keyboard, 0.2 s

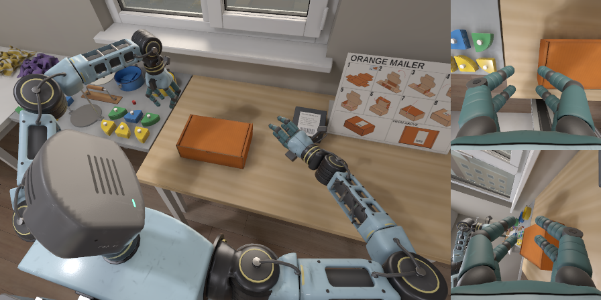R 128 646 545, -53 11 84, 36 93 10, 29, tips 18 -23 131, 19 22 131, -19 23 131, -19 -23 131. L -256 627 676, 0 100 0, 97 0 -26, 35, tips 19 26 131, 19 -25 131, -19 -26 131, -19 25 131. Base. Camera 821, -6 81 58, 100 7 0

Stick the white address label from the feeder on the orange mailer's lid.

R> d7 f2 e3 j2
